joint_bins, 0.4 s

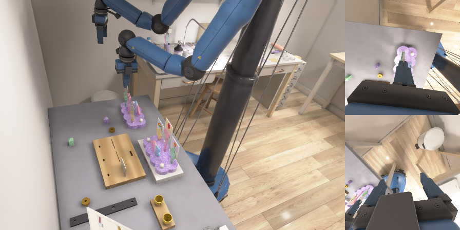R joints 19 24 90 0 -114 -11, 539 -375 249, 0 0 -100, -14 -99 0, 94. L joints -40 14 86 0 -100 141, 421 -68 146, 0 0 -100, -98 -19 0, 0. Torso joints 831. Base. Camera 464 910 742, -23 -76 -61, -97 18 14

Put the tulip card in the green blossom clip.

128 128 128 128 128 128 255 128 128 122 128 134 128 0 128 128 128 128
